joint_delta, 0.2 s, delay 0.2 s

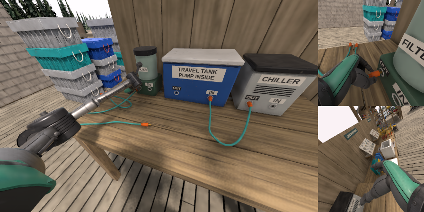R joints 58 119 17 125 85 -99 137, 329 -397 529, 92 -1 -39, -5 -100 -7, 96, tips 15 -12 123, 21 106 124, 4 106 125, -13 107 122, -28 104 102. L joints 69 48 -55 77 20 -78 126, 702 416 65, 63 -4 -78, -5 -100 1, 6, tips 15 -32 124, 15 -59 126, 7 -45 62, -10 -44 56, -22 -42 50. Torso joints 212. Base. Head 20 30. Camera 156 31 423, 72 30 -62, 34 -94 -6

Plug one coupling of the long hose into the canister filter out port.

R500499499500499500500500 L502496500496499500499494t504465484i508537480m500500500r500500500l500499500 B500500500
